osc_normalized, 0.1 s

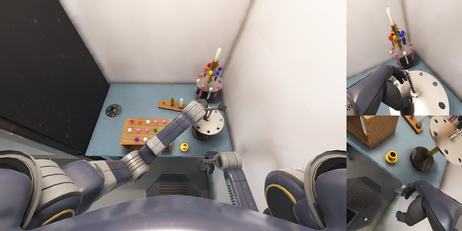R 212 -191 63, -42 1 -91, 91 0 -42, 41, tips 15 19 124, 24 75 126, 7 74 125, -10 40 66, -22 39 60. L 463 -174 201, -1 -36 -93, -100 7 -1, 41, tips 15 -19 124, 24 -74 126, 6 -74 125, -10 -40 61, -22 -40 56. Base. Head 0 59. Camera 99 -2 786, 52 0 -86, 0 -100 0

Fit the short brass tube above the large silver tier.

[0.000, 0.000, 0.000, 0.000, 0.000, 0.000, 0.15, 0.000, 0.000, 0.000, 0.000, 0.000, 0.000, 0.000, 0.000, 0.000, 0.000, 0.000, 0.000, 0.000, 0.000, 0.000, 0.105, 0.108, -0.016, 0.045, -0.007, -0.030, 0.15, 0.000, 0.000, 0.000, 0.000, 0.000, 0.000, 0.000, 0.000, 0.000, 0.000, 0.001, 0.010, 0.000, 0.000, 0.000, 0.000, 0.000, 0.000, 0.000, 0.000]
